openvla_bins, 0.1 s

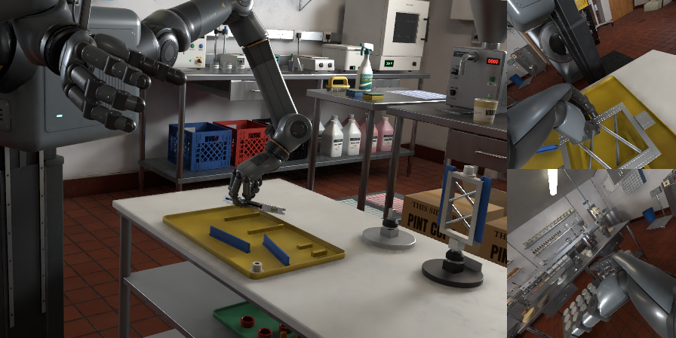R -104 -91 659, 92 37 -12, -22 26 -94, 96, tips 17 -13 122, 29 106 123, 6 107 125, -18 107 121. L -27 77 1541, -18 90 40, 81 -10 58, 8, tips 17 -34 123, 25 -58 124, 6 -59 122, -13 -41 57. Base. Camera 528, 7 -97 -25

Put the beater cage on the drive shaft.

128 128 128 128 128 128 255 128 128 128 128 128 128 128 128 128 128 128 128 138 117 123 130 126 117 0 128 128 128 128 128 128 128 128 128 128 127 127 128 128 128
